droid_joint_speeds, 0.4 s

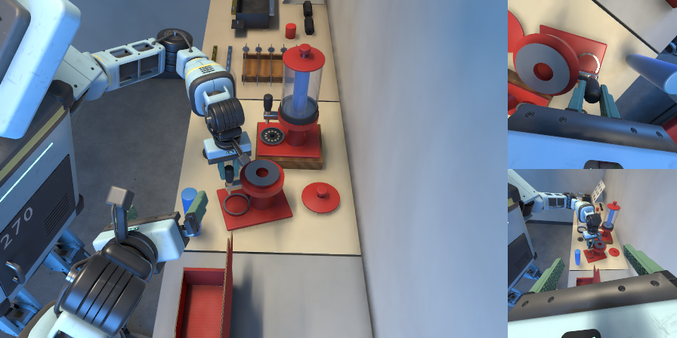R joints 92 23 -35 92 -66 84 -48, 446 -29 531, -16 89 -42, 89 31 32, 110. L joints 68 70 -58 120 -102 93 -7, 383 354 165, 0 0 -100, -80 -60 0, 26. Torso joints 489. Base. Camera 713 -379 1106, -22 62 -76, 94 34 1

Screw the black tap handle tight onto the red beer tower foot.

[0.00, 0.00, 0.00, 0.00, 0.00, 0.00, 0.00, 0.00, 0.04, 0.00, -0.04, -0.02, 0.02, 0.00, -2.08, 0.84, 0.000, 0.000, 0.000, 0.000]
